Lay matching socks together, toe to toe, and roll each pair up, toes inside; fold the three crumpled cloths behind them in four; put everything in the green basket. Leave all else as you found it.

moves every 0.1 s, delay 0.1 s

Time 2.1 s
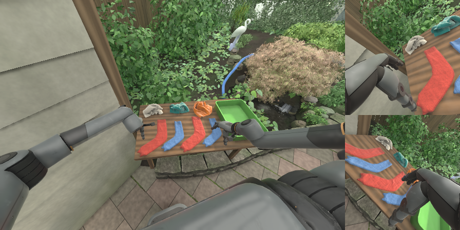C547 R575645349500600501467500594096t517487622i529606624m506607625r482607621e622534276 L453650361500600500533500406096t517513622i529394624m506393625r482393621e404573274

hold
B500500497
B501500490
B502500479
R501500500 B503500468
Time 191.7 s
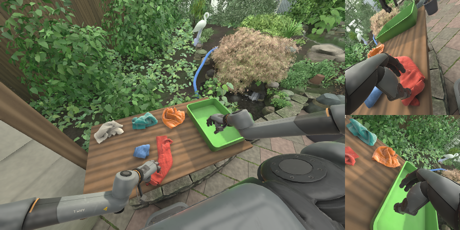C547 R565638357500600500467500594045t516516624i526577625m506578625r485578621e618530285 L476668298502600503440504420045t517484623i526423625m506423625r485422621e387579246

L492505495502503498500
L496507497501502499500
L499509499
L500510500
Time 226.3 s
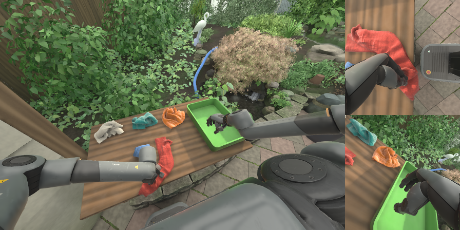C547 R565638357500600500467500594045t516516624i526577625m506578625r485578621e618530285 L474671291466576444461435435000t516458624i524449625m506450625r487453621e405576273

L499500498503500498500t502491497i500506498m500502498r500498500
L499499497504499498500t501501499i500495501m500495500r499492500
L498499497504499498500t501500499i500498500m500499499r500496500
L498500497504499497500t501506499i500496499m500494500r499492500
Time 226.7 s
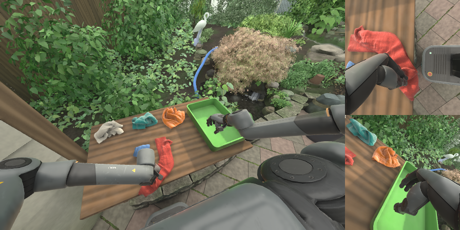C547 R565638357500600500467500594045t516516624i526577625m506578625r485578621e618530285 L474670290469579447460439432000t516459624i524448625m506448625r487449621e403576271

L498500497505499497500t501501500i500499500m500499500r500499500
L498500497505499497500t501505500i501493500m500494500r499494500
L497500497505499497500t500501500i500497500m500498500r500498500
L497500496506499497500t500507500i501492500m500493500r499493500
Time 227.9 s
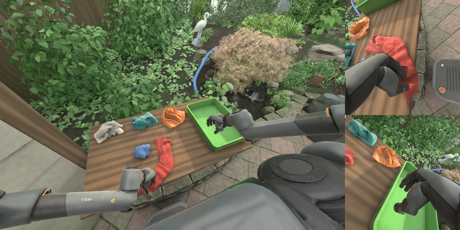C547 R565638357500600500467500594045t516516624i526577625m506578625r485578621e618530285 L471671286485594471455467417021t517472624i525435625m506434625r486434621e390578253

L497500495508498496500t500501500i500499500m500499500r500499500
L497500496508499496500t500506500i501494500m500494500r499494500
L497500496508499496500t500501500i500499500m500499500r500499500e494501482
L497500496508499496500t500507500i501493500m500493500r499493500
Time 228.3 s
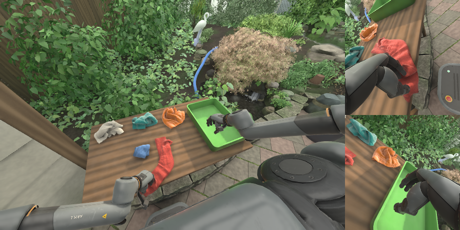C547 R565638357500600500467500594045t516516624i526577625m506578625r485578621e618530285 L470671285491598482456480413030t517476624i526430625m506430625r485430621e387580244

L497500495508499496500t500501500i500499500m500499500r500499500
L498500495508499496500t500506500i501494500m500494500r499494500
L498501495507499497500t500501500i500499500m500499500r500499500
L498501496507499497500t500507500i501494500m500494500r499494500
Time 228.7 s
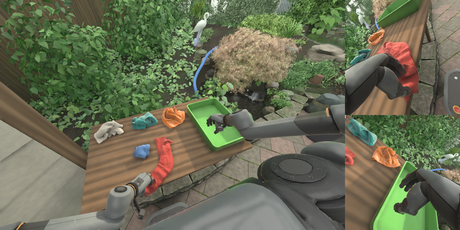C547 R565638357500600500467500594045t516516624i526577625m506578625r485578621e618530285 L469671283497600494456493410039t517480624i526426625m506425625r485425621e385581235

L498500497507499496500t500501500i500499500m500499500r500499500
L498500497507499496500t500506500i501494500m500494500r499494500
L498501497507499497500t500501500i500499500m500499500r500499500
L499501497507499497500t500507500i501494500m500494500r499494500
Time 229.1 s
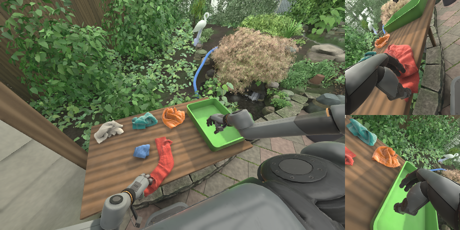C547 R565638357500600500467500594045t516516624i526577625m506578625r485578621e618530285 L469671282502600504458505410047t517485624i526421625m506421625r485421621e384582227

L499500497506499497500t500502500i500499500m500499500r500499500
L499500498505499498500t500507500i501494500m500494500r499494500
L499501498505499498500t500502500i500498500m500498500r500499500
L499502499505499497500t500507500i501493500m500493500r499493500
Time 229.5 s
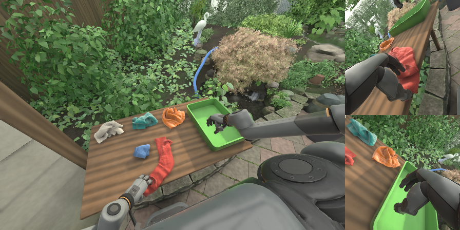C547 R565638357500600500467500594045t516516624i526577625m506578625r485578621e618530285 L469671281506599513459514410057t516490624i527417625m506417625r484416621e385583220

L499504499505500498500t500502500i500498500m500498500r500498500
L500507499505500498500t500507500i501493500m500493500r499493500
L500510499505500498500t500503500i500497500m500497500r500497500
L500512499505500498500t500508500i501492500m500492500r499492500
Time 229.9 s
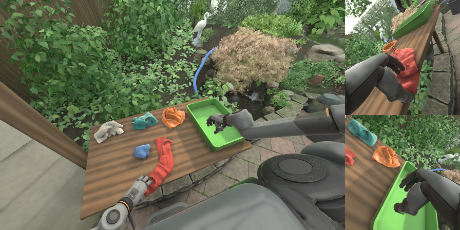C547 R565638357500600500467500594045t516516624i526577625m506578625r485578621e618530285 L469673281509597521461523411068t516495624i527411625m506411625r484411621e386585216

L499513499505499498500t500504500i500497500m500497500r500497500
L500513499504499498500t501508500i501492500m500492500r499492500
L500512499503500498500t501504500i500496500m500496500r500496499
L500510499503500498500t500507499i501493499m500492499r499493499
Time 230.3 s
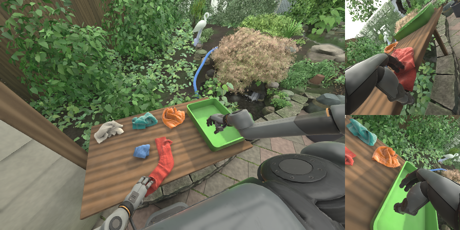C547 R565638357500600500467500594045t516516624i526577625m506578625r485578621e618530285 L469678281511596527462530412082t517503624i528404625m506404625r483404622e389589213

L500508499
L500505499501500500500i500497500m500496500
Lt500502500i500499500
hold
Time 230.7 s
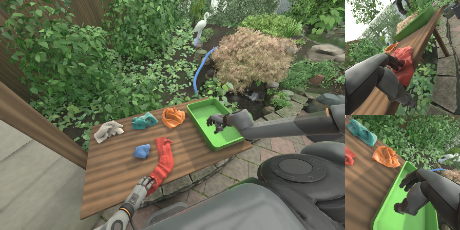C547 R565638357500600500467500594045t516516624i526577625m506578625r485578621e618530285 L469681280513595530462533413093t516508623i529398625m506398624r483399621e390591212

hold
L500500501500500499500t500497500i500503500m500502500r500502500
L501500502501499499500t500496501i500503501m500501500r500505500
L501500503502499500500t500492502i500505501m500502500r500505500
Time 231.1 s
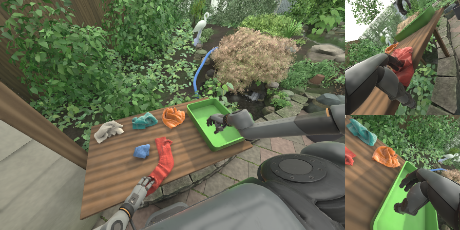C547 R565638357500600500467500594045t516516624i526577625m506578625r485578621e618530285 L469681281513594531463533413092t517507624i529399624m506399625r483400621e390591212

L501500503502499499500t500496500i499506500m500504500r500505500
L502501503502499499500i500504500m500505500
L502501503503499499500i500504500m500505500r500505500
L502500503503498499500t500499499i500505500m500505500
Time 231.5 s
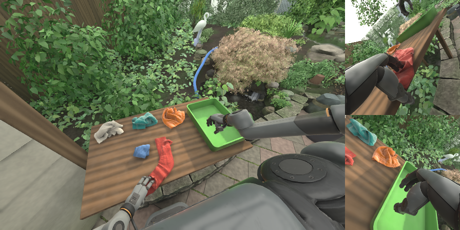C547 R565638357500600500467500594045t516516624i526577625m506578625r485578621e618530285 L469681282514593534465537414082t517501624i528404625m506403624r483405621e391592213

L502500503502498499500t500497500m500505500r500505500
L502500503502499499500t500496500i500504500m500505500
L501500502502499499500t500495500i500505500m500505500r500505500
L501500502i500505500m500505500
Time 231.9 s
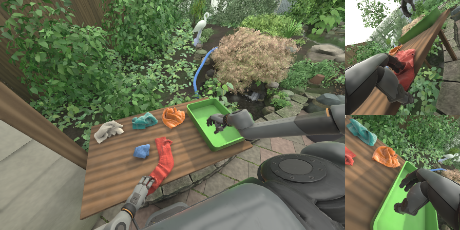C547 R565638357500600500467500594045t516516624i526577625m506578625r485578621e618530285 L470681283515591538467541415073t517499624i528409625m506408624r484411621e392594213

L501500502t500496500i500505500m500505500r500504500
L500499502499499501500t500496500m500505500
L500498501496499502500t500496500i500504500m500505500r500502500e499499501
L500497501491500503500t500496500
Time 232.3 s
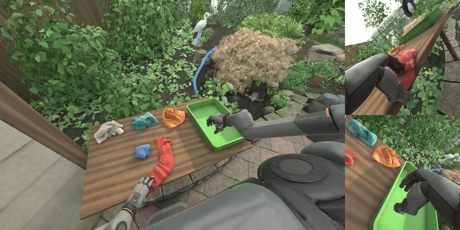C547 R565638357500600500467500594045t516516624i526577625m506578625r485578621e618530285 L471681284514592538468540414064t517494624i527414625m506413624r484415621e392594213

L500495502488500504500t500497500m500501500r500505500
L501495503486500505500t500499500i500502500m500502500r500502500
L501495503485500506500t500498500m500501500r500504500
L501496502486500506500t500494500i500504500m500502500r500503500
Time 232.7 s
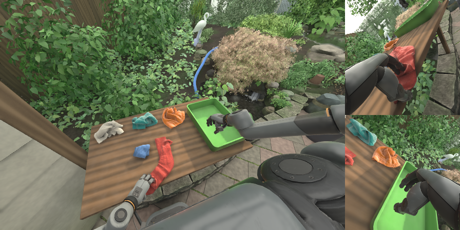C547 R565638357500600500467500594045t516516624i526577625m506578625r485578621e618530285 L471678285508598521466522409059t517491624i527416625m506415624r484418621e391593214

L501497502487500505500t500496500i500505500m500505500r500502500
L501497502489500504500t500497500
L501498502490500504500t500497500i500505500m500505500r500502500
L501499503491500504500t500501500i500501500m500501500r500503500
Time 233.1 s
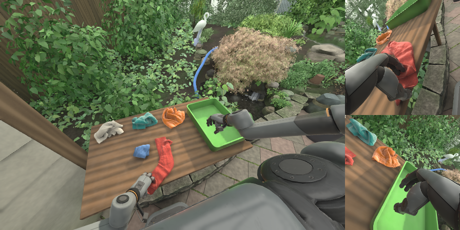C547 R565638357500600500467500594045t516516624i526577625m506578625r485578621e618530285 L471677285501600503465503406051t517487624i527420625m506419624r484420621e389591223

L501499504491500503500t500496500i500502500m500501500r500504500
L501499504491500503500t500499500i500502500m500502500r500501500
L502500504492500503500t500496500i500505500m500504500r500504500
L502500504494500502500t500496500m500504501
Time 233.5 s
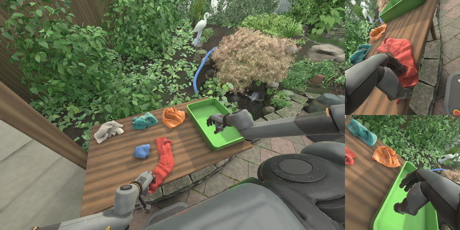C547 R565638357500600500467500594045t516516624i526577625m506578625r485578621e618530285 L471676287496600491465490407046t517484624i526422625m506421624r485423621e389589232

L501500503495500502500t500496500i500505500m500504501
Lt500499500i500501500m500500501r500503500
Lt500495499i500503500m500501500r500504500
Lt500499500i500501500r500502500
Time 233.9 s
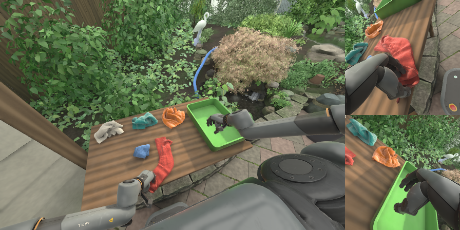C547 R565638357500600500467500594045t516516624i526577625m506578625r485578621e618530285 L472675287494599485465484408039t517481624i526426625m506425625r485428621e390589236

Lt500496500i500503500m500502500r500503500
Lt500501500i500499500m500501500r500498500
L500501501499501500500t500496500i500502500m500501500r500502500
L500501503499503500500t500499500i500502500m500502500r500499500
L501500504499504500500t500498500i500501500m500501500r500503500
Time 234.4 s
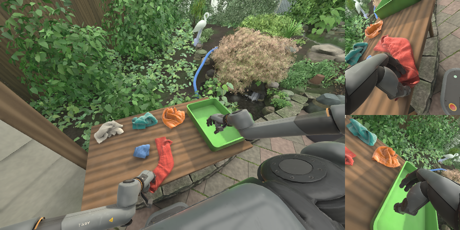C547 R565638357500600500467500594045t516516624i526577625m506578625r485578621e618530285 L472675287494599485464484408035t517478623i526427625m506427624r485429621e390589237

L502500505499505501500t500494499i500503500m500502500r500503500e500494514
L503500506498506501500t499498500i500503500m500503500r500502500e501494515
L503499508499505500500t500497500i500501500m500501500r500503500e501496512
L503499507500504500500t500501500i500501500m500501500r500499500e501498508
